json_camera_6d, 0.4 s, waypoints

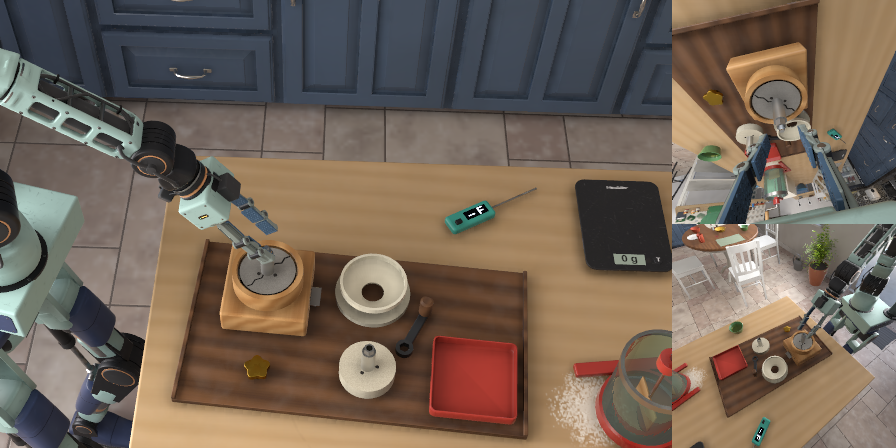R -124 27 1758, 56 50 66, 4 -81 58, 50. Camera 2551, 2 -59 -81
{"arm": {"position": [-0.124, 0.027, 1.758], "rotation": [-0.830, 0.299, 0.471, 0.039, -0.811, 0.584], "gripper": 0.050}}

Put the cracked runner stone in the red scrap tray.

{"arm": {"position": [-0.126, 0.061, 1.805], "rotation": [-0.827, 0.302, 0.474, 0.033, -0.816, 0.577], "gripper": 0.050}}
